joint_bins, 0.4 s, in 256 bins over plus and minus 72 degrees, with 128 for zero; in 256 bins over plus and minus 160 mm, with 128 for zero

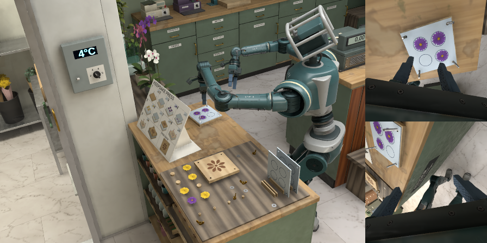R joints 92 34 -95 74 -54 74 -159, 526 -93 970, -16 55 -82, 19 -80 -57, 110. L joints 88 28 -77 73 -98 99 79, 571 165 993, 6 -1 -100, 58 -82 4, 52. Torso joints 374. Base. Camera -447 1700 2034, 52 -67 -54, -82 -57 -9

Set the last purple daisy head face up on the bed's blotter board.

128 128 128 128 128 128 128 255 129 163 136 159 136 132 119 120 128 128 128 128
